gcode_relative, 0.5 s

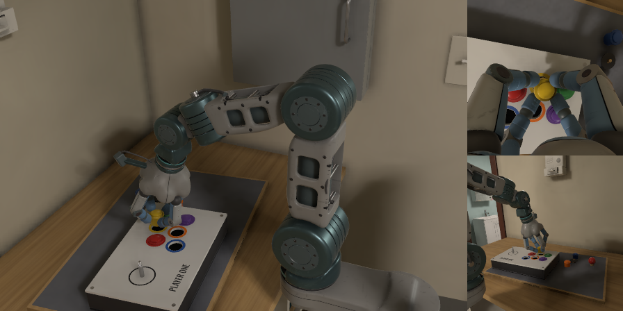R 579 -85 106, 35 -12 -93, -51 -85 -8, 29, tips 0 -23 156, 22 0 156, 0 24 157, -23 0 156. Base. Camera 77 755 821, 30 -80 -51, -94 -33 -4

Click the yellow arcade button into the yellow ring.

G91 G1 X-0.6 Y0.8 Z-1.1 A-0.1 B-0.1 C0.5 S13.9
M100 (index) 1.2 0.0 1.1
M100 (ring) -1.2 0.0 0.4
